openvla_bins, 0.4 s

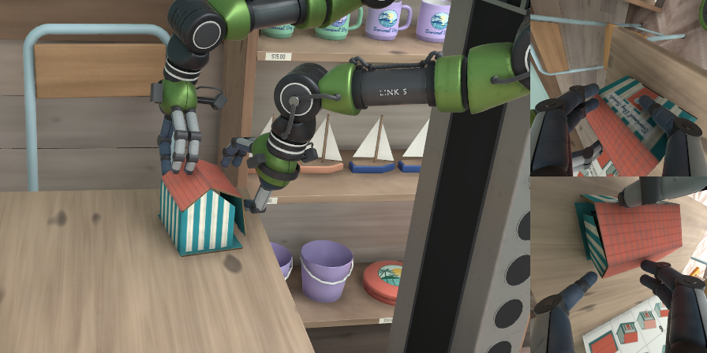R -150 -18 1240, -4 100 -6, 45 -3 -89, 59, tips 0 -39 145, 12 38 146, -12 37 146. L -47 8 1256, -53 28 80, 20 96 -21, 55, tips 0 37 145, 12 -35 147, -12 -35 146. Base. Camera 1384, 8 -90 -43

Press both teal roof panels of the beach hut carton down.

128 128 128 128 128 128 120 128 128 128 128 128 128 128 128 128 121 133 127 127 127 130 114 128 128 128 128 128 128 128 128 128 128 128 128
